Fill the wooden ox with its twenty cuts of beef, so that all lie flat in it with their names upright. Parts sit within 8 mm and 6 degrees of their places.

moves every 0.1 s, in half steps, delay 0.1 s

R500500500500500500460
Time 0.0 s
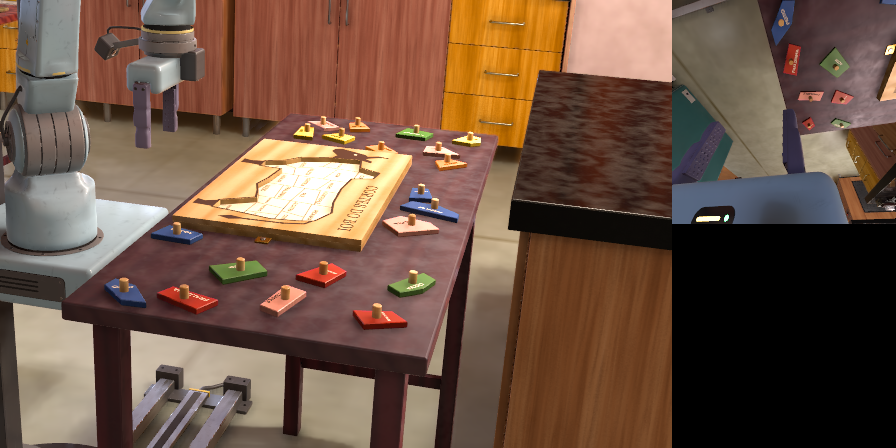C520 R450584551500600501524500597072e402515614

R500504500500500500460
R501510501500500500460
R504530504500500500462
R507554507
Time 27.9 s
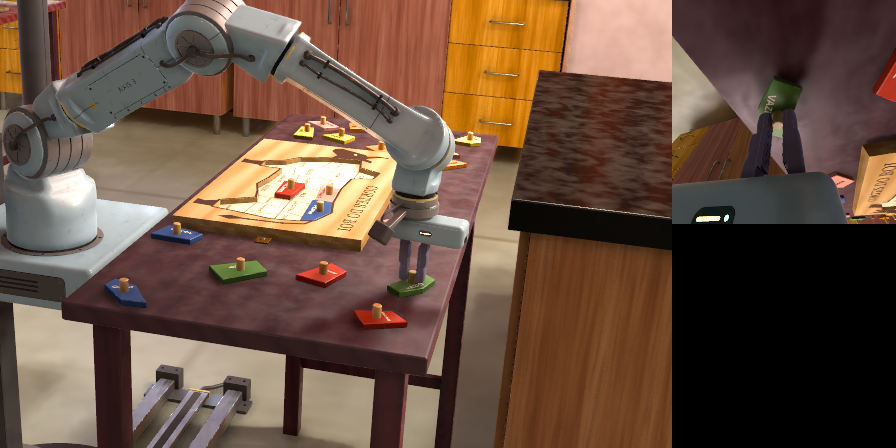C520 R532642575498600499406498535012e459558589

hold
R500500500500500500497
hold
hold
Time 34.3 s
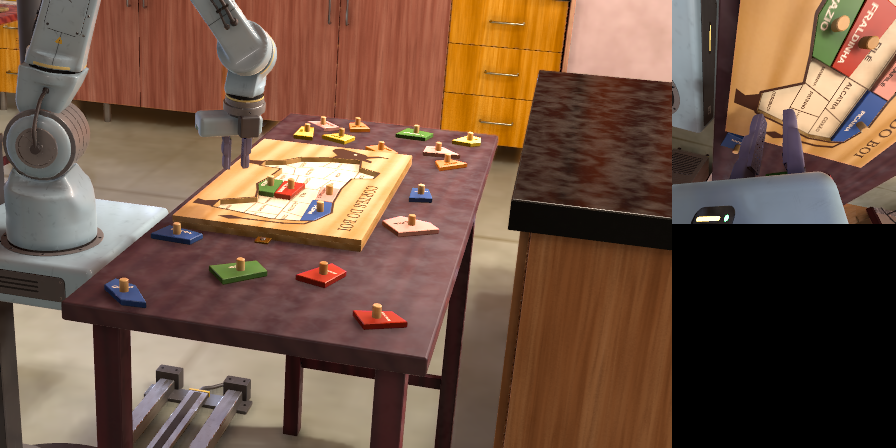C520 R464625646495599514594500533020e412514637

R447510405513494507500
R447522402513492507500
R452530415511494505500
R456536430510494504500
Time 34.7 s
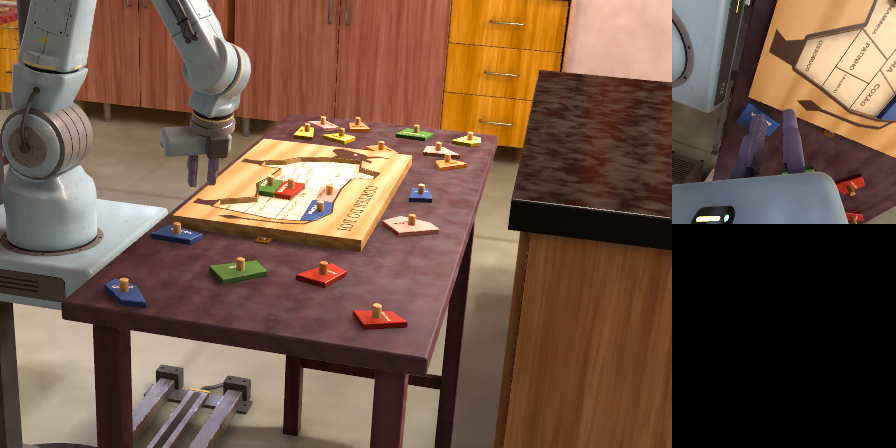C520 R452627626490597524592500538020e410513630

R467534454507496504500
R484526476
R494516492
hold
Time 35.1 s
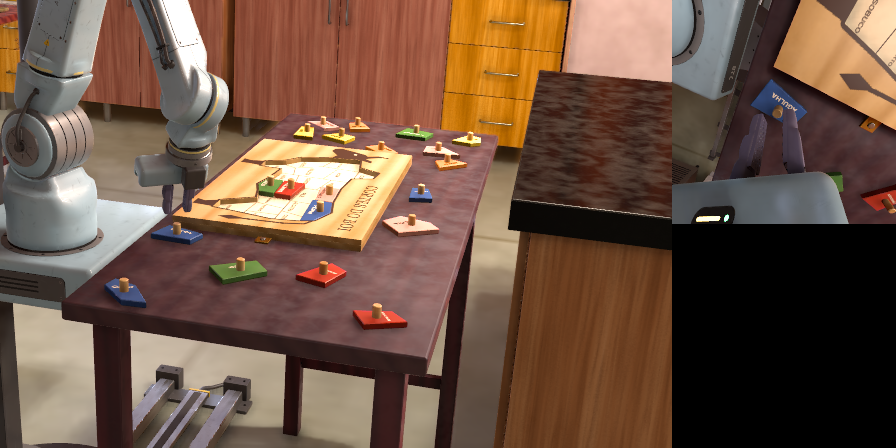C520 R445634615487595529592500540020e416516623

hold
hold
R501506501
R501514501
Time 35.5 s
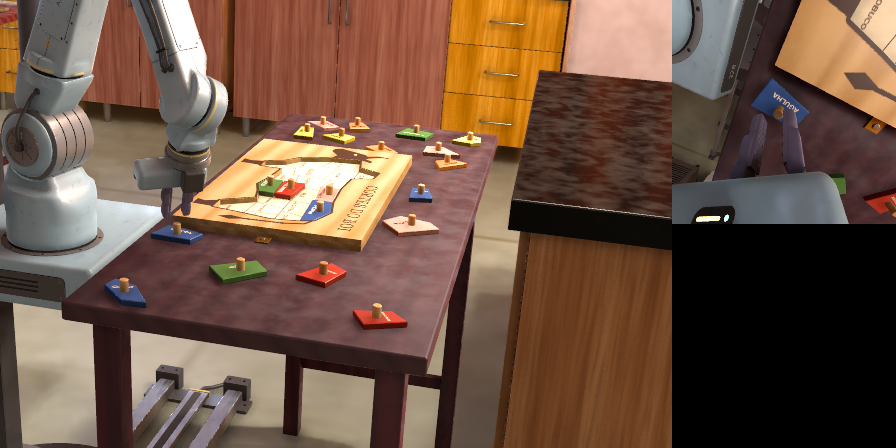C520 R445635615487595529592500540020e416516623

R500520500
R499522499
R497520497
R496516499
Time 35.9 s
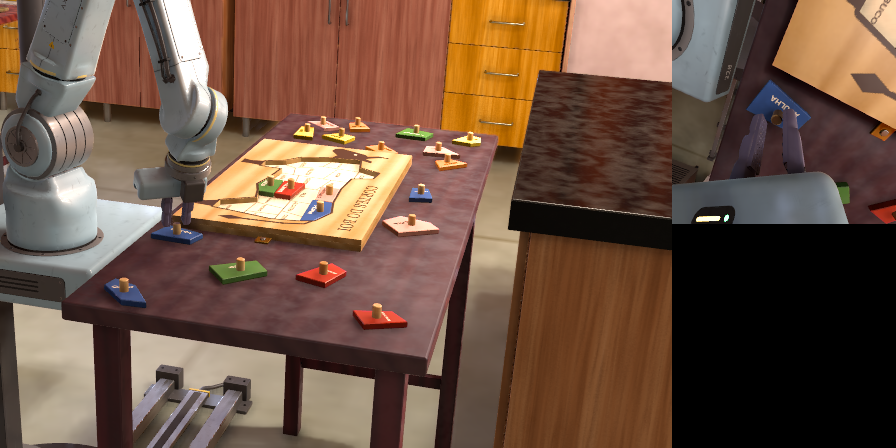C520 R445639615487595529591500540020e420517621

hold
hold
hold
R500500500500500500489
hold
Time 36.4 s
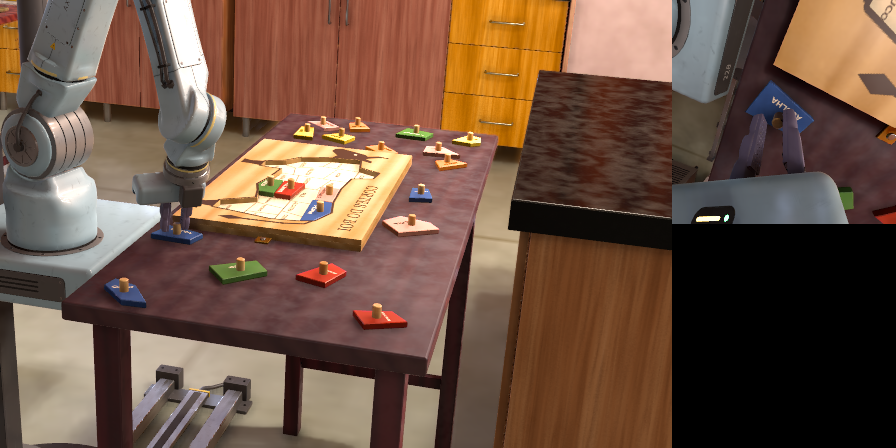C520 R444640615487595529591500540020e422518619

hold
hold
hold
R500500500500500500497
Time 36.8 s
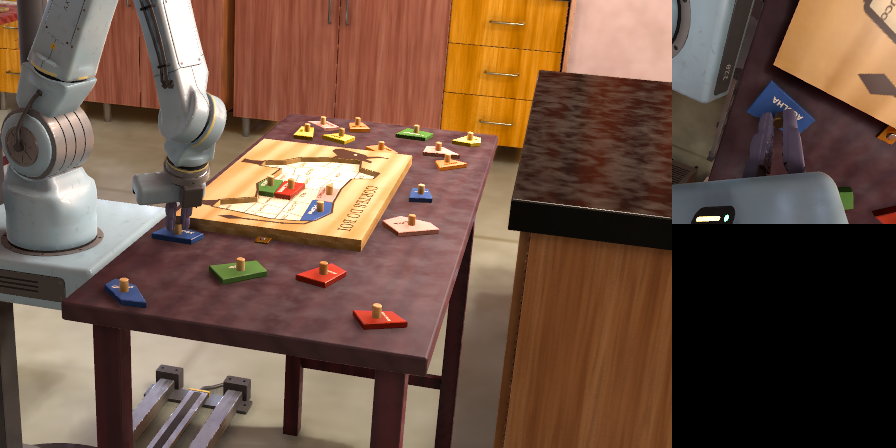C520 R444640615487595529591500540011e422518619

hold
hold
R500484500
R500468500
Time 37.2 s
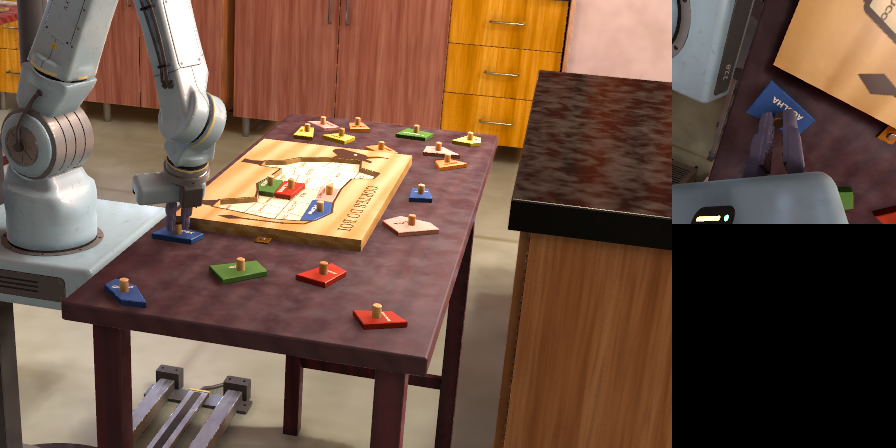C520 R444640615487595529591500540011e422518619

R500450503500496500500
R504440510500492500500
R515442531500480500500
R526454553500464500500
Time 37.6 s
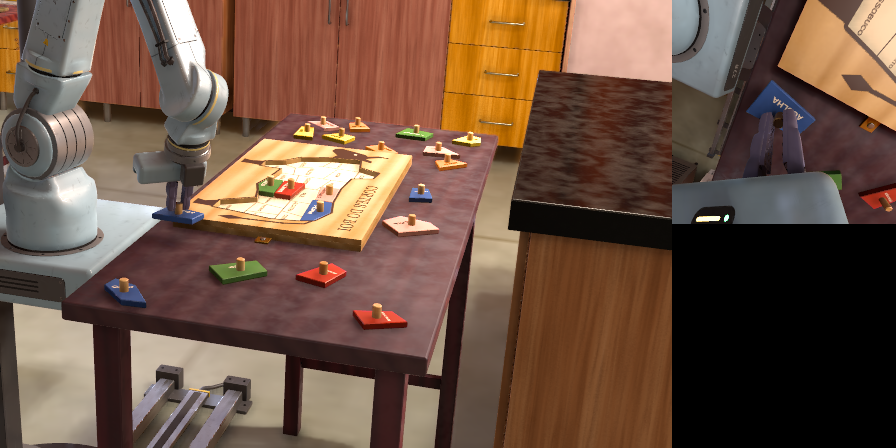C520 R445630616486595529590500543011e412515625

R540470577500448500500
R547484595500436500500
R551492605501430501500
R553494604501428501500
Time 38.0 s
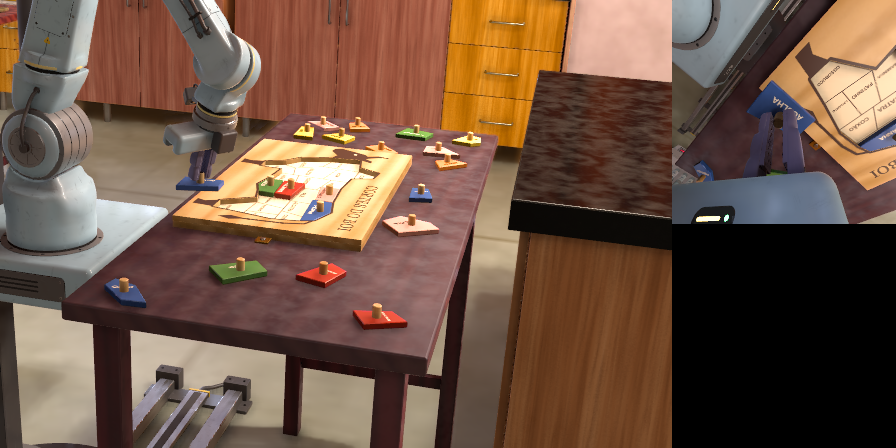C520 R452623632477595521569501573011e411514631

R553496604500428500500
R554500605501430499500e561520523
R551502602501430499500
R554504602500430500500
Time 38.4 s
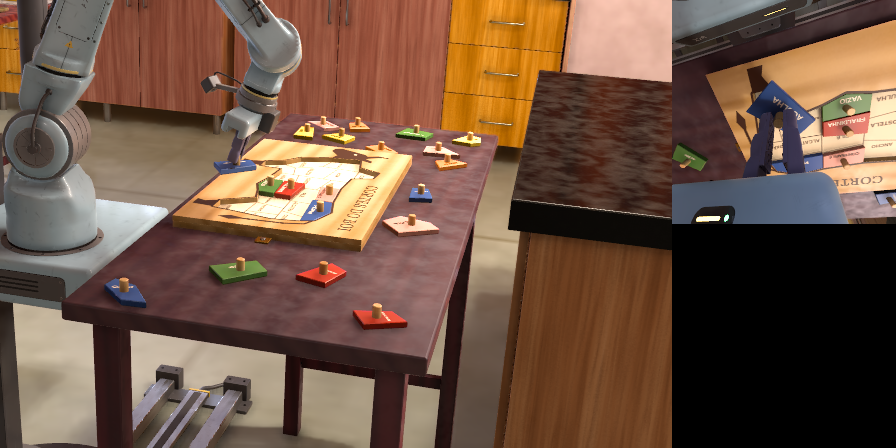C520 R464622654468595506521501598011e423517637

R554508602500430500500
R554512599503432500500
R548518588503438500500
R541526576500448500500
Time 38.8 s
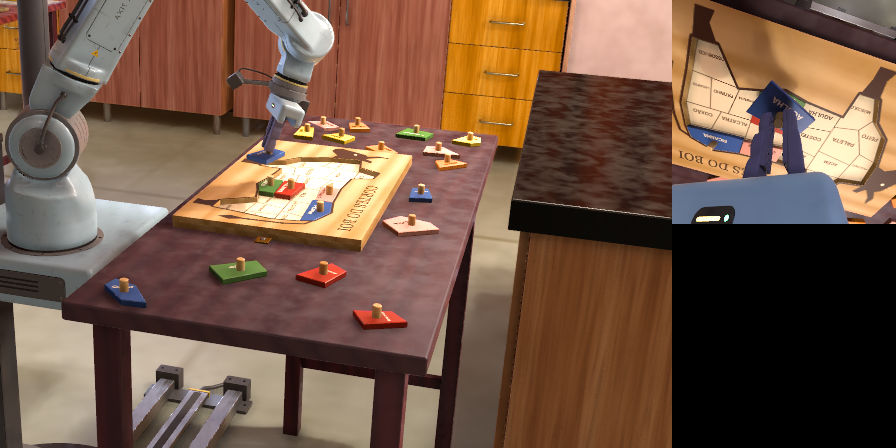C520 R476624676469595490469500595011e439525646

R526534550500468500500
R513536524501484499500
R506530506
R501522501
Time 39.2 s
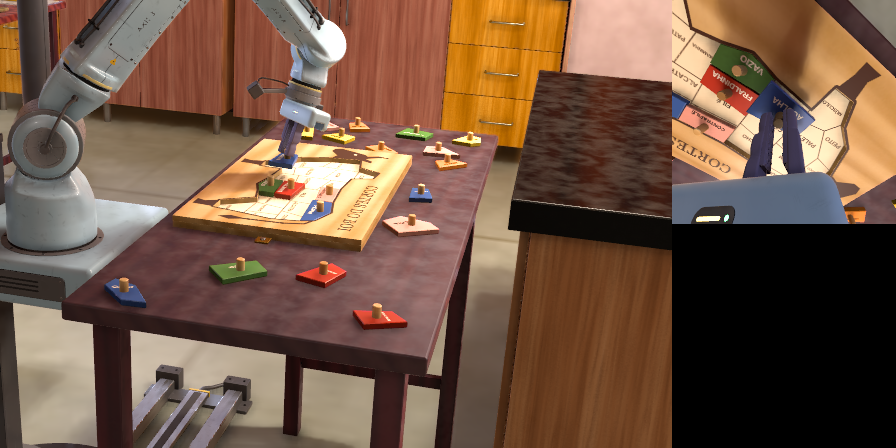C520 R482631688473595482443500583011e449532653

R500512500
hold
hold
hold
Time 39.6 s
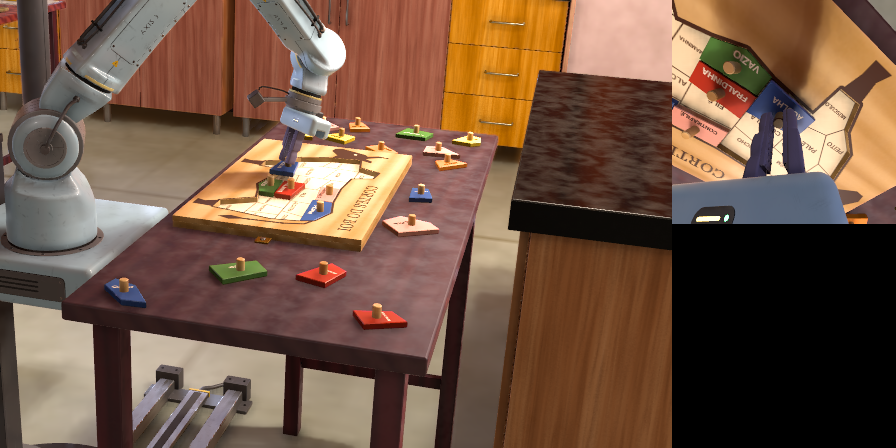C520 R483633688474595482443500582011e450534654

R503504500499500499500
R504506501496502499500
R504508501
R501510501
R499512499
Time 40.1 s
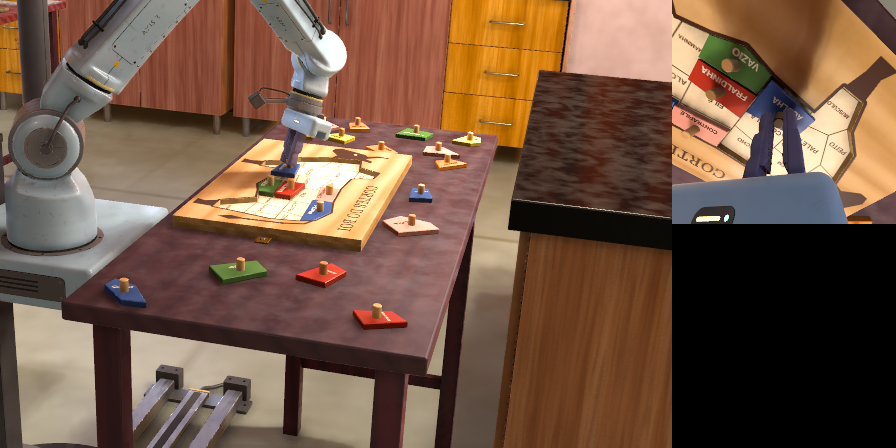C520 R483635688474595480444502583011e451534655

R496512499
R496510499
R496510499
hold
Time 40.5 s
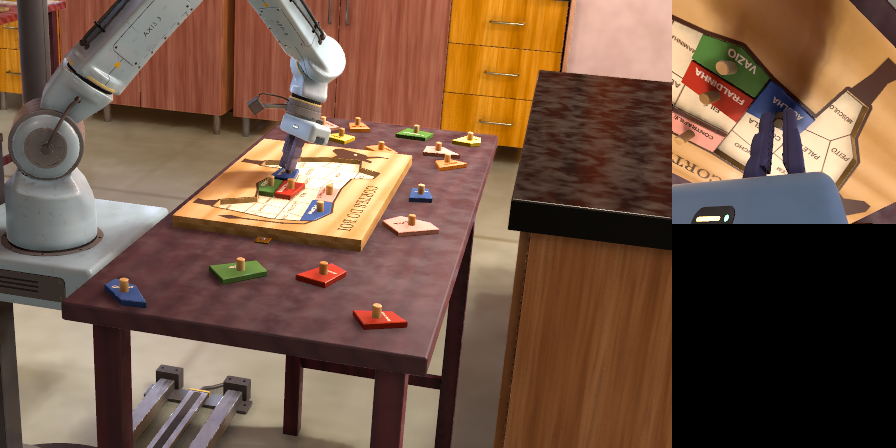C520 R483637688474595480444502583011e452535655

hold
R500500500500500500509
hold
hold
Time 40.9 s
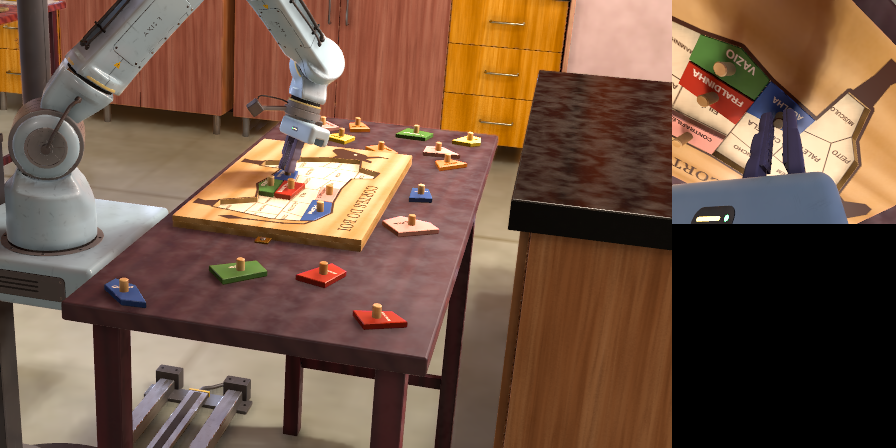C520 R482638688474595480444502583013e452535655

hold
hold
R497494503
R496484504
R497470511
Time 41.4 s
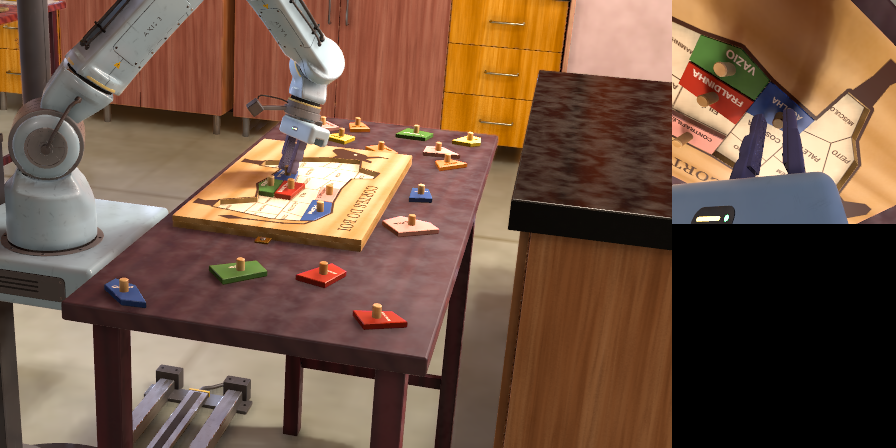C520 R482637688474595480444502583020e452535655

R502460518501500499500
R504460545504500496500
R504466576506500494500
R509476606506500491500
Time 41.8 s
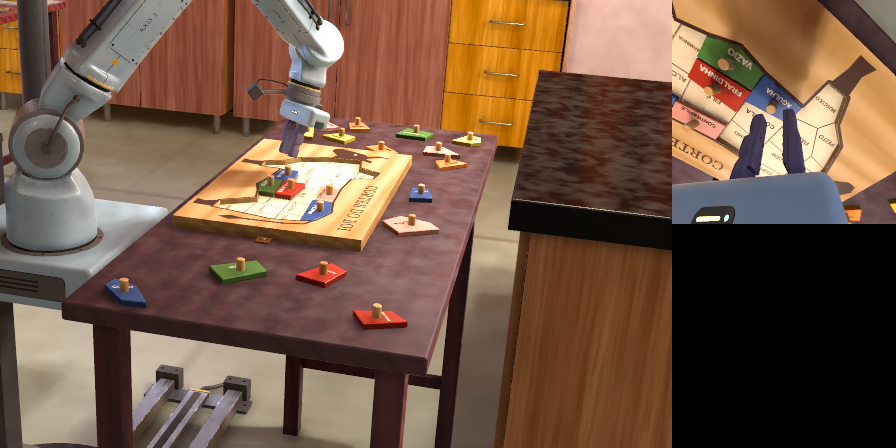C520 R482630693475595482444501583020e448533656

R511486621506502491500
R511492627507502490500
R509496629508502489500
R509498629508502489500
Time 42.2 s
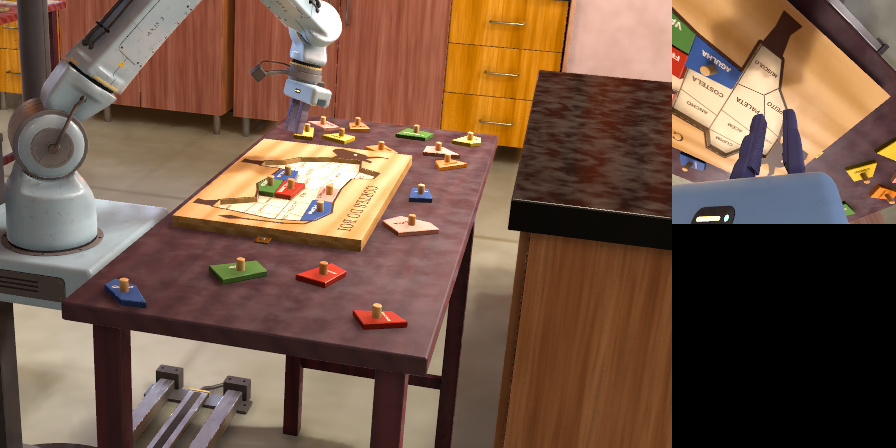C520 R485626718482597486445502583020e450538668

R511500630508502489500
R514504630508502489500
R512508629508502489500
R512516626508502491500
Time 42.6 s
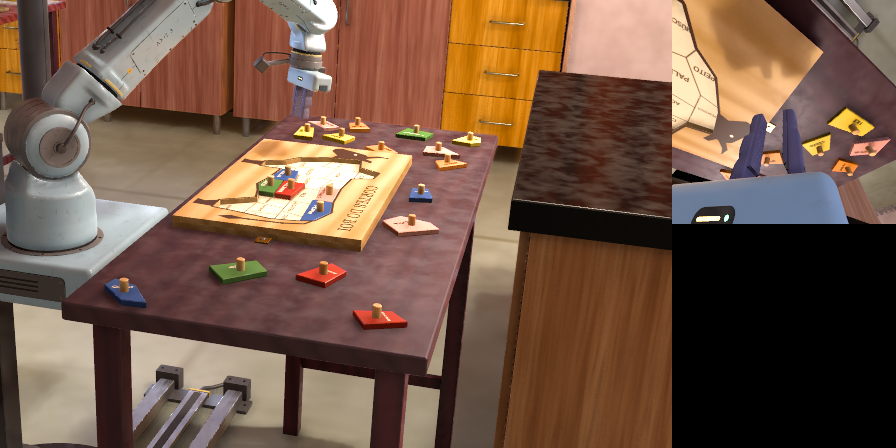C520 R487626746490599492446502584020e451548685

R512524620507502490500
R510532604507502490500
R509536586506502491500
R509532554
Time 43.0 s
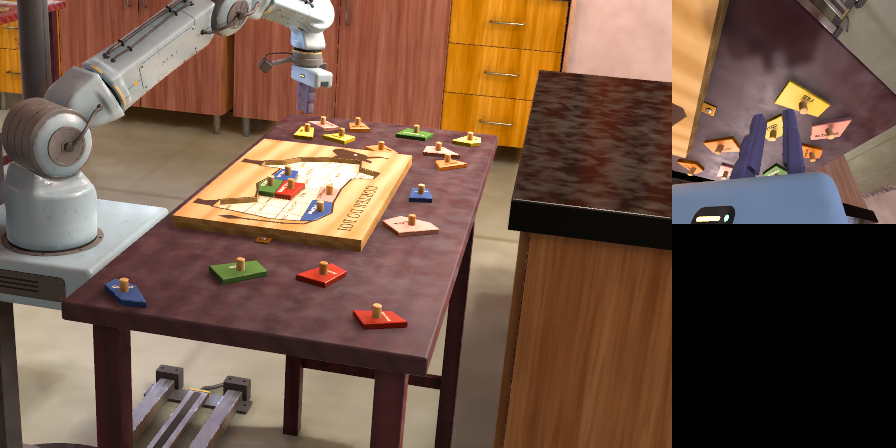C520 R489630772497600497447501585020e449566704

R505526527503500497500
R503514508
hold
hold
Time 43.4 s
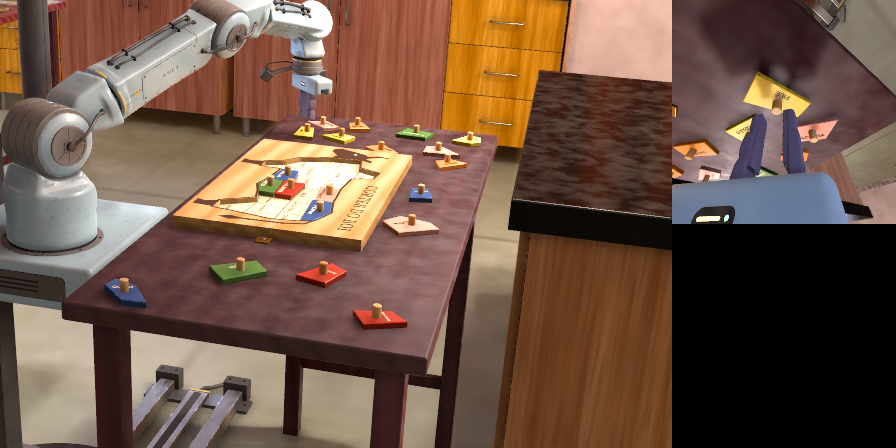C520 R490635780500600498447501585020e449576711

R500500500
hold
R500506500
R499512501
R499518499
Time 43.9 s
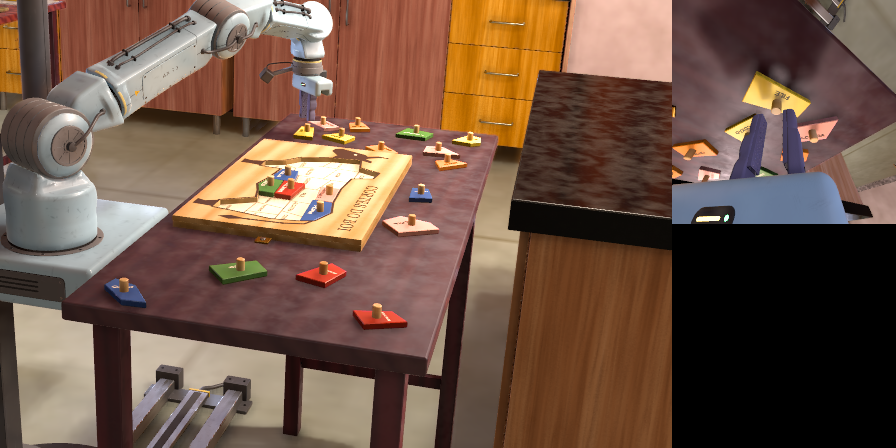C520 R490636780500600499447501585020e449576711

R499522499
R503520497
R503516497
R503508497
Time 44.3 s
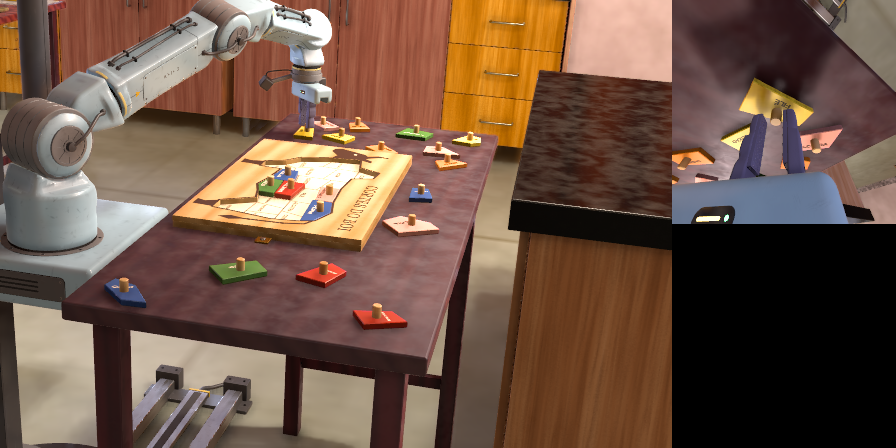C520 R490640780500600498447501585020e449577711

hold
hold
R500500500500500500489
hold
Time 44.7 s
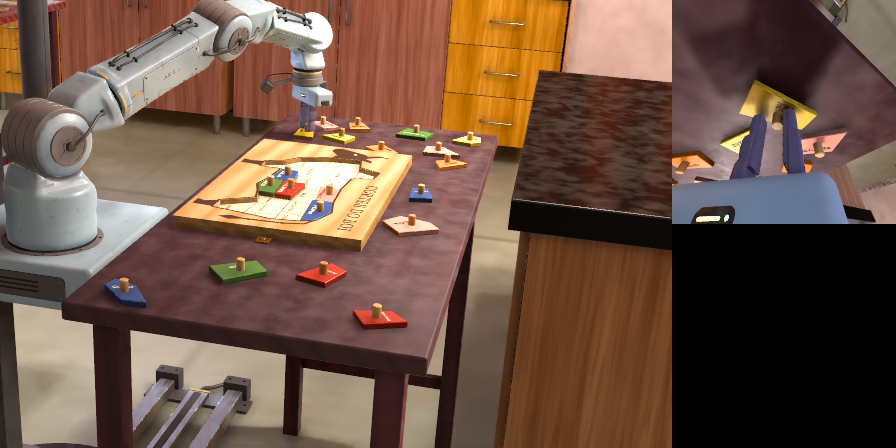C520 R490641779500600499447501585020e450577710

hold
hold
hold
R500500500500500500497
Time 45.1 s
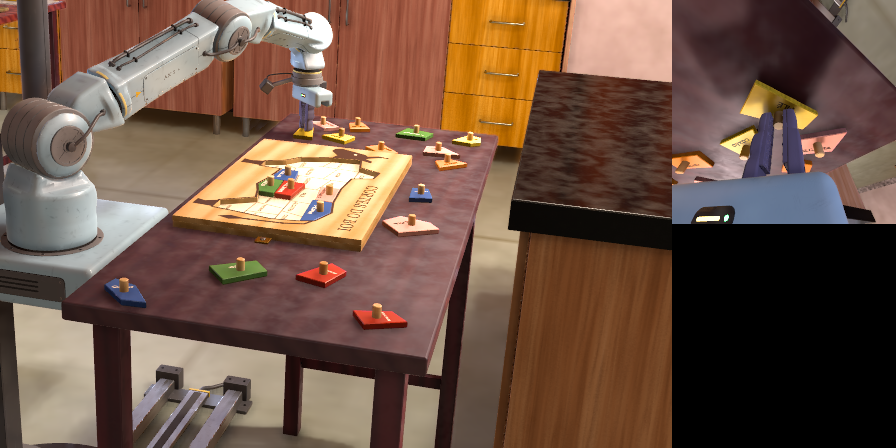C520 R490641779500600499447501585011e450577710

hold
hold
R500484500
R500466500
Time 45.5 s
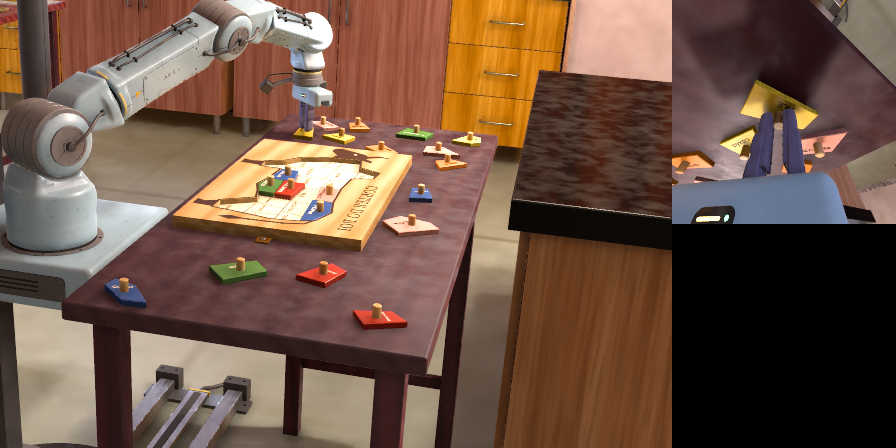C520 R490641779500600498447501585011e450577710

R500448497
R500440489
R501442465500502500500e506444462
R502452438
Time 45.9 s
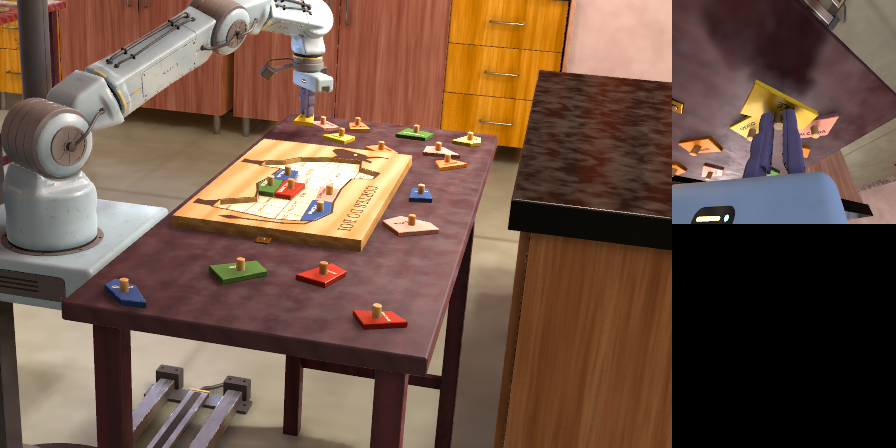C520 R490632778500600498447501585011e448573709

R504470415500502500500
R500484405
R502492394500504500500
R504492387
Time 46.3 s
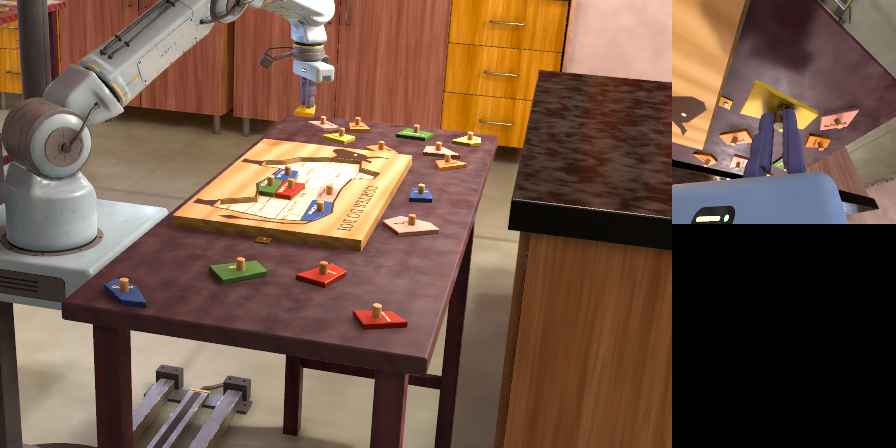C520 R490625762500600499449501586011e450555694

R504494381499502501500
R504496378499504501500
R505496374
R505496377500504500500
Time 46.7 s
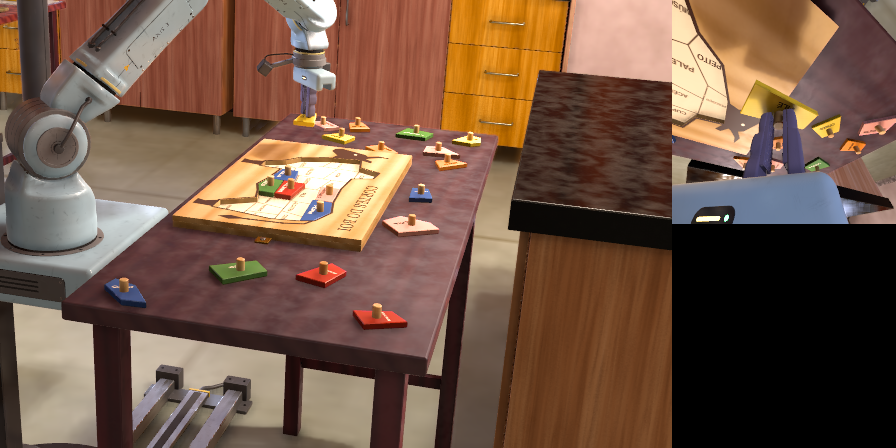C520 R491624736499600499451501587011e449540675

R504500378
R504502378499504501500
R505504377
R505506377500504500500
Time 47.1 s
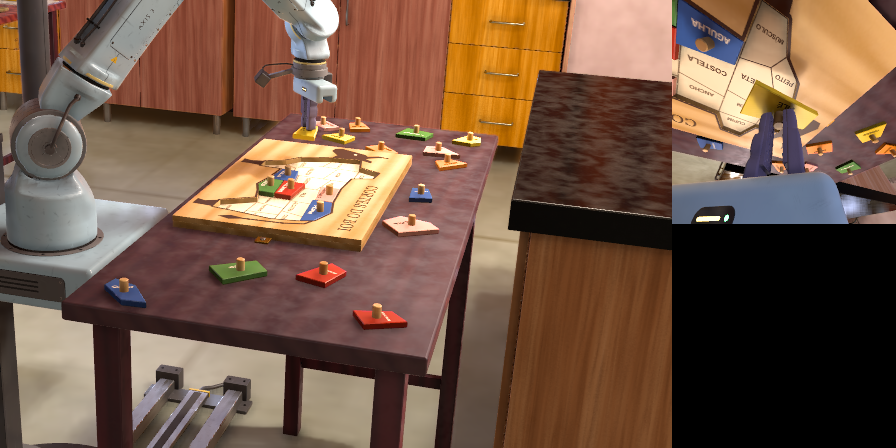C520 R492623709499600499454500589011e445531658

R505506377500504500500
R505506377
R505514385499502501500
R504522401500504500500
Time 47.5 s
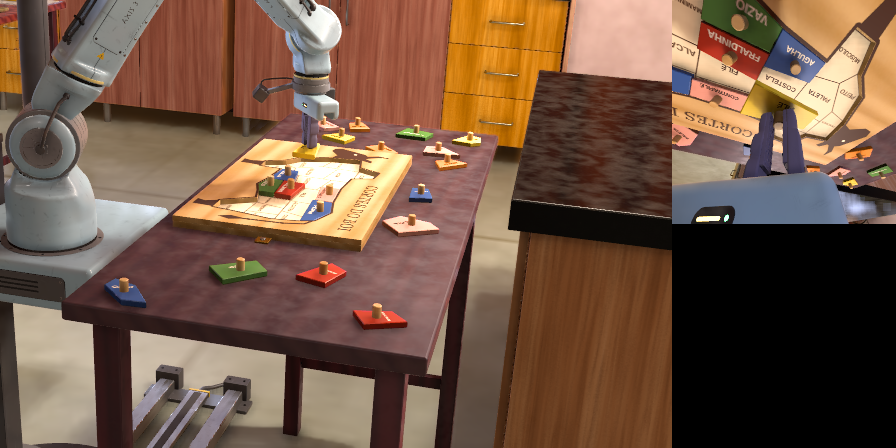C520 R493625682499600499456500590011e440525645

R503528431
R502532460
R501532482
R500526494
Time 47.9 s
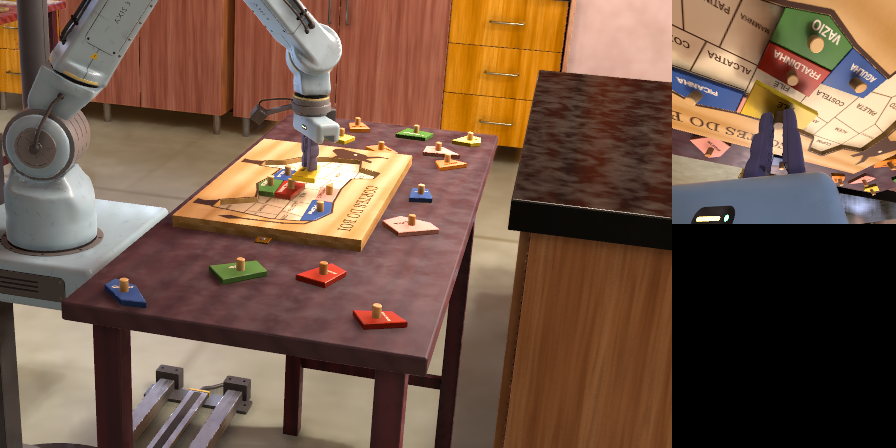C520 R493630666499600500457500590011e440525638

R500516500e514508497
Re507504496
R500500500
hold
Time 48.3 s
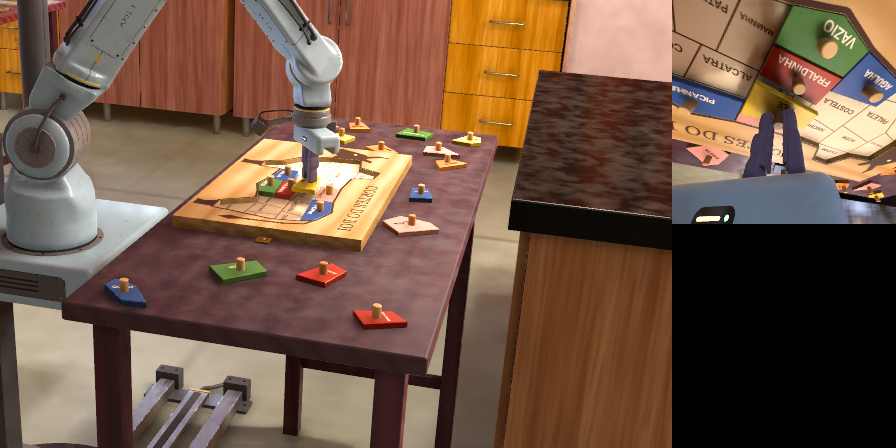C520 R494634666499600499457500590011e443527638

hold
R500502500
R500506500499502499500
R500510500
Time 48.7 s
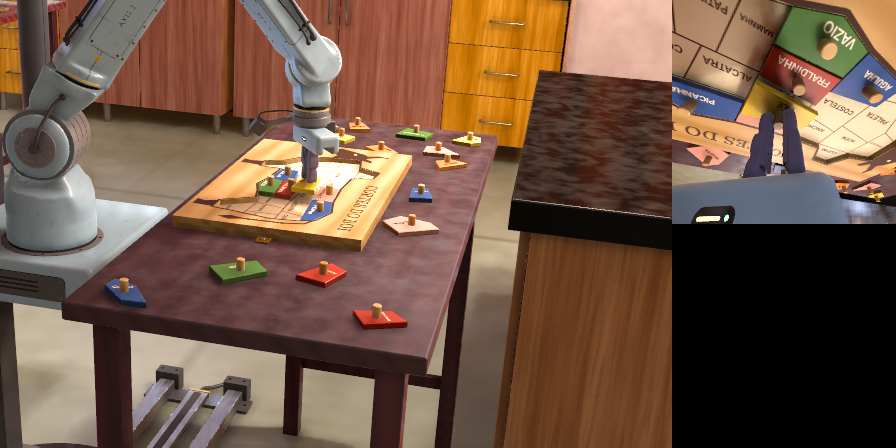C520 R494635666499600499458500591011e443527638

R501512501
R500512500
R500510500
R500510500
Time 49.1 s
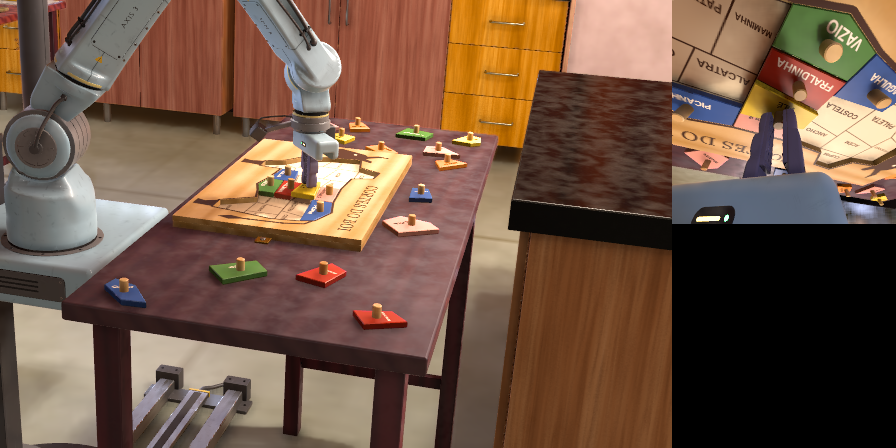C520 R494637666499600499458501591011e444528638

R500510500
R497508500
hold
hold
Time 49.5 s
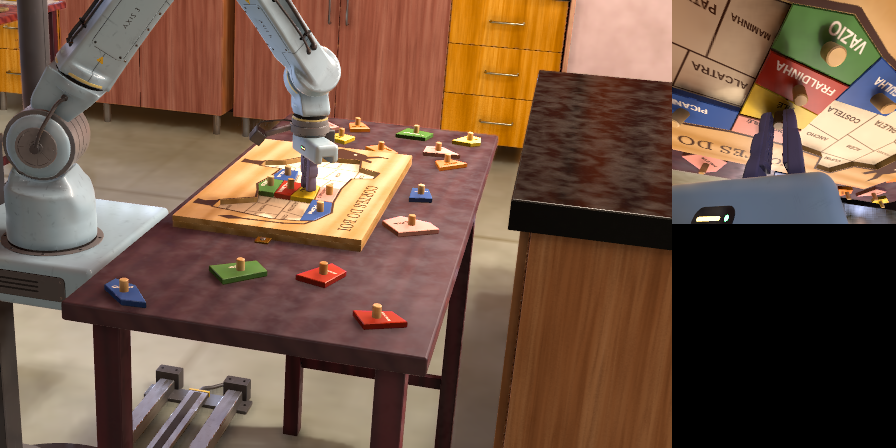C520 R493639666499600499458501591011e445528639

R500502500499500501509
hold
R500502500500500500500
hold
hold
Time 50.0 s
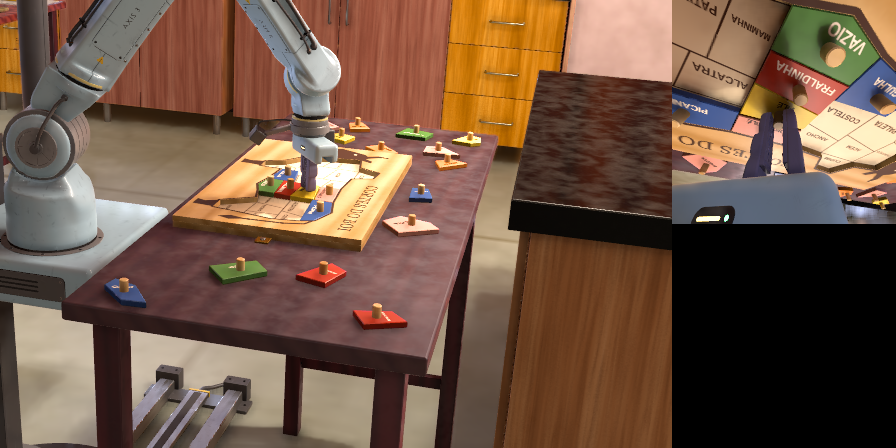C520 R493639666499600499458501591011e445528639

hold
hold
R499494501
R499484504
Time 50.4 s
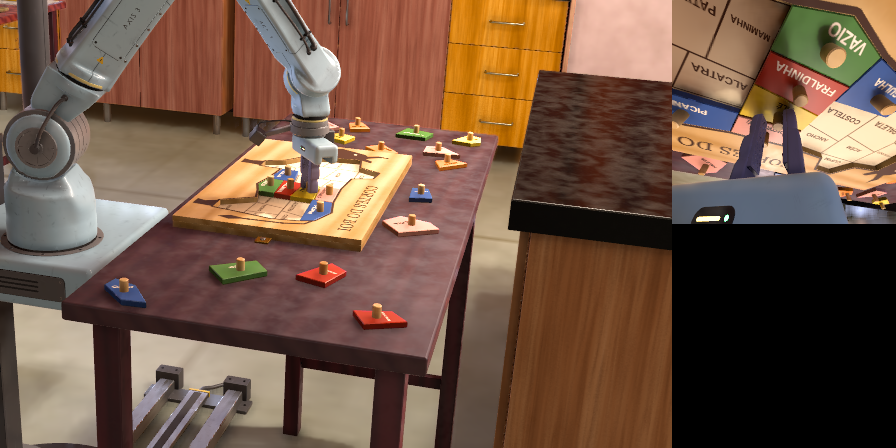C520 R493639666499600499458501591020e445528639

R499470499
R503460489500502500500
R509458464500506500500
R515464439500512500500
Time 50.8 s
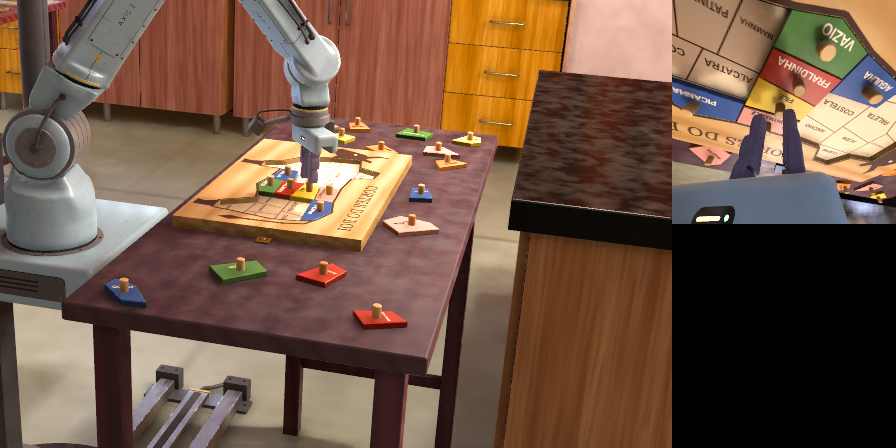C520 R493633665499600499459501591020e441526638

R520474411500518500500
R525484393500520500500
R526492386500522500500
R526494386500522500500
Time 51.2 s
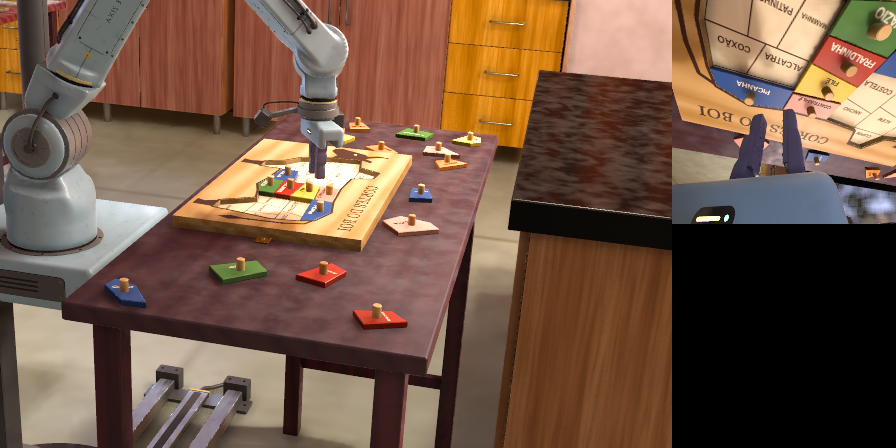C520 R497627647499600499470501595020e437524631

R525494382500522500500
R526496384500522500500
R526498384500522500500
R526498386500522500500
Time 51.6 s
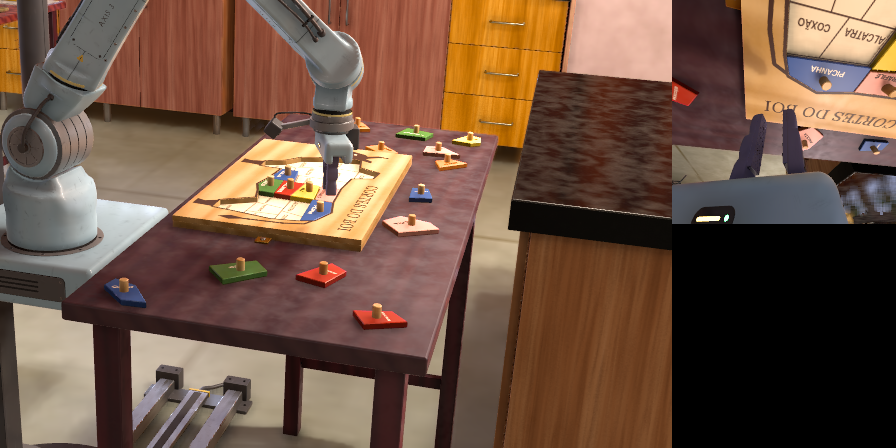C520 R503626622499600499486500599020e438526621

R526500384500524500500
R525502385500522500500
R525502385500522500500
R526504386497522500500
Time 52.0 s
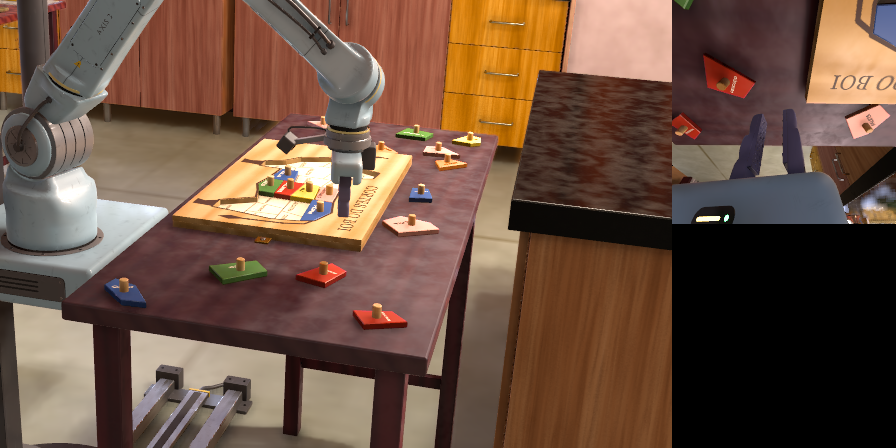C520 R508626597498600500503500600020e442530611

R526506386499522499500
R525508385500522500500
R525512382500522500500e526552439
R525518388500522500500
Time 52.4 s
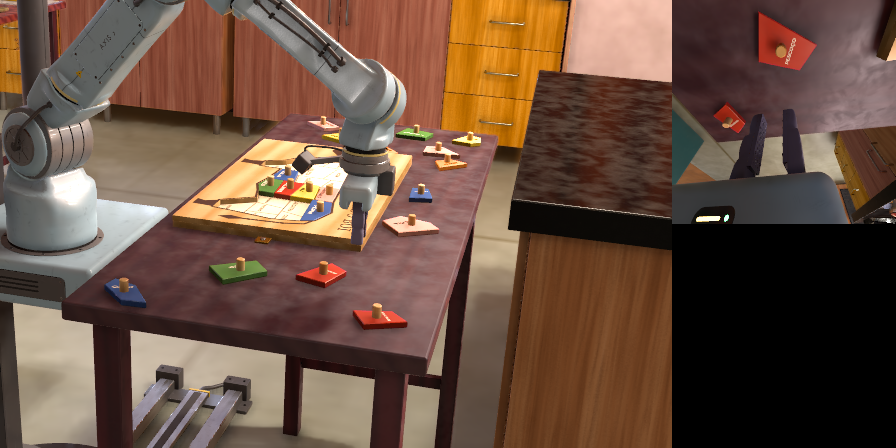C520 R514627572498600500520500598020e448539600

R522526399500520500500
R517534419500516500500
R512530447499510499500
R507524473
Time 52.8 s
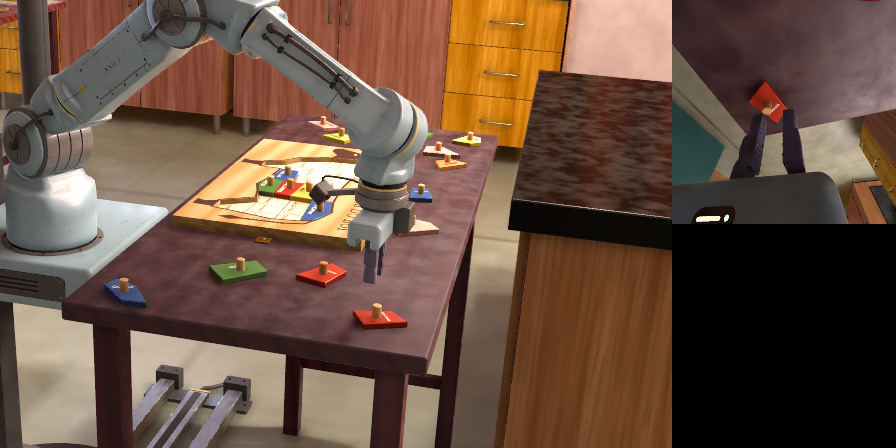C520 R519632551498600500533500594020e454552589

R503512494500502500500
R501506499
R500500500
hold
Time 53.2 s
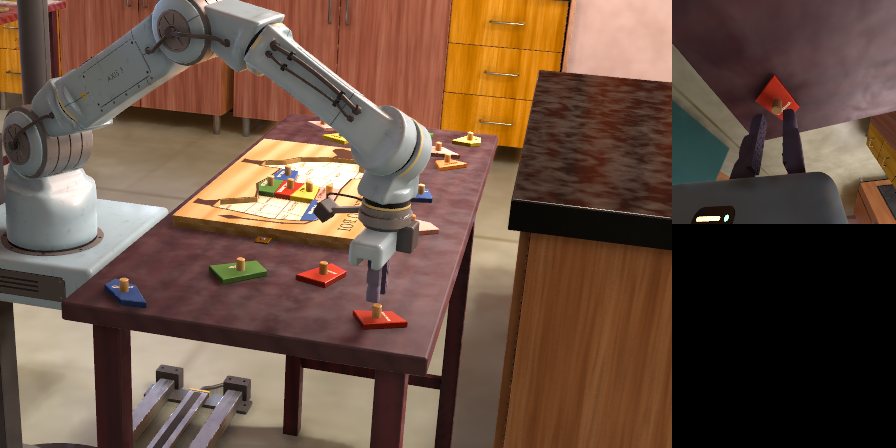C520 R520635548498600500536500593020e455555586

hold
R500504500
R500510500499500499500
R500518500
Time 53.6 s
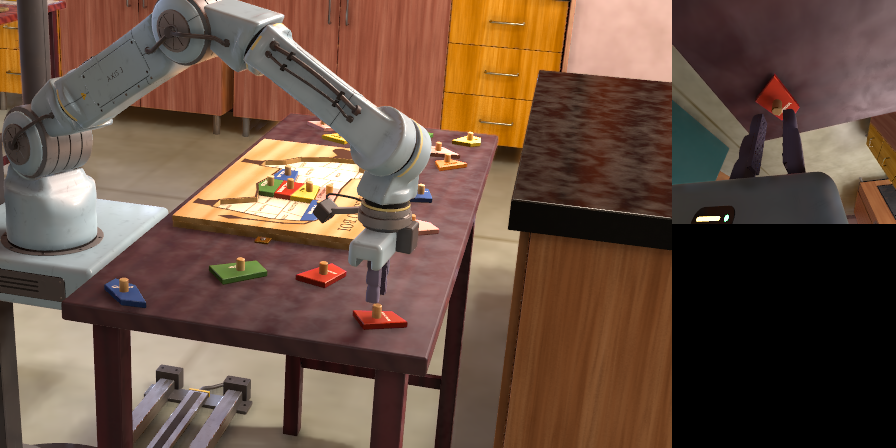C520 R520636548498600500536501593020e455555586

R500522500
R499522499
R497518497
R499510496
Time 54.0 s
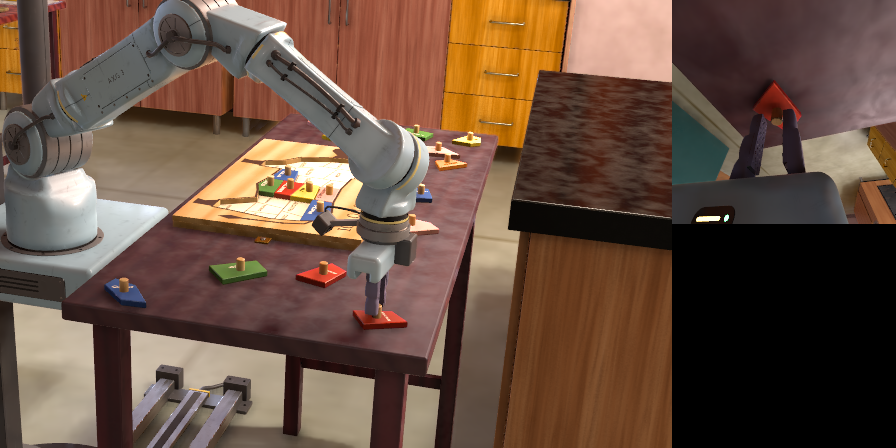C520 R519640548499600500536501593020e456556586

hold
hold
R500500500500500500489
hold
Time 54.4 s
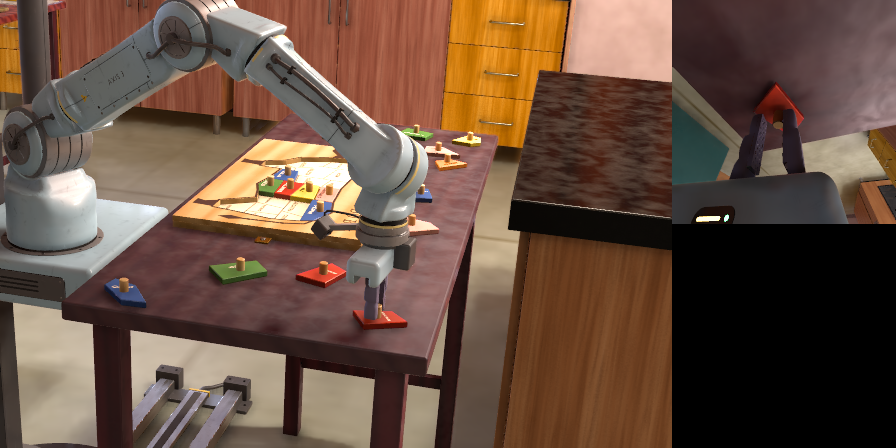C520 R519641547499600500536501593020e456557585

hold
hold
hold
R500500500500500500497
hold
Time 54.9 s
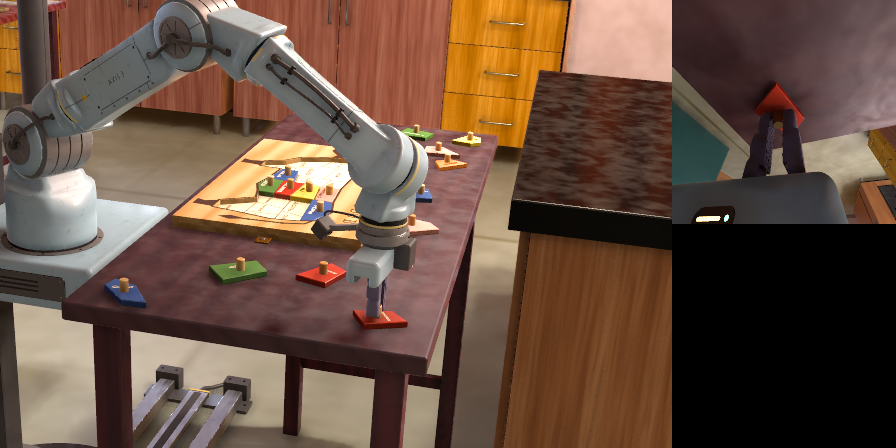C520 R519641547499600500536501593011e456557585

hold
R500484500
R499466501
R499448504500498500500
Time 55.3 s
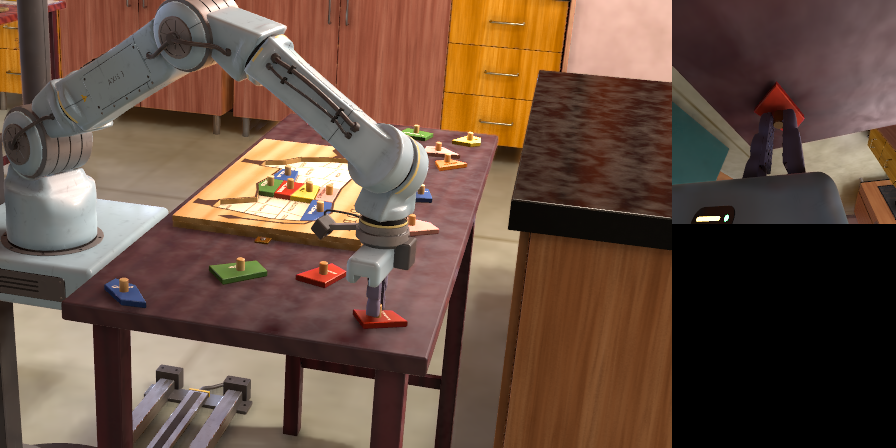C520 R519640547498600500536501593011e456557586

R496440510500492500500
R489444531500478500500
R480454553500464500500
R472472575500448500500
